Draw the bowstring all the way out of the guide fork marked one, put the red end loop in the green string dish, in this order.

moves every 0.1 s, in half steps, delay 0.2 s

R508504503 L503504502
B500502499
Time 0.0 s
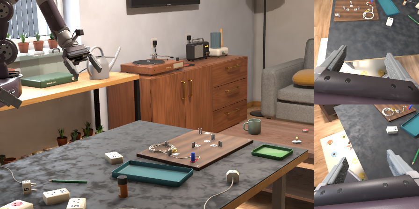C513 R382584644570563535552489415094e335482640 L432574732553563443422510438094e372480755

B501507496
R506504505 B503515492
B505523488
B506531484
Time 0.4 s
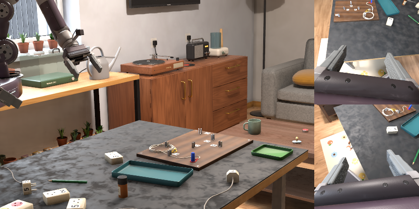C513 R382584644570563535552489415094e335482641 L433574732553563443422511438094e373480756

B507538481
B509545477
B511551474
B512557471
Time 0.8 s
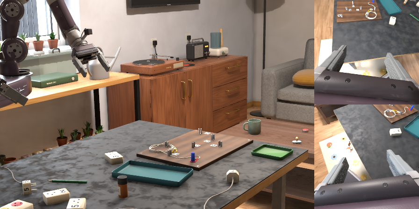C513 R386584655571563531547489413094e338482652 L441574740550563441419510442094e381480765

R485502493 B512560469
B512563467
B513567465
B514569464
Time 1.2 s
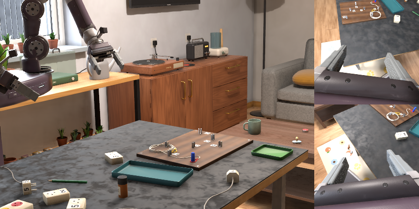C513 R392584671574562525539489409094e343482670 L454574751545563437414511450094e392479780

B515571463
B515572463
B515572463
B515572463
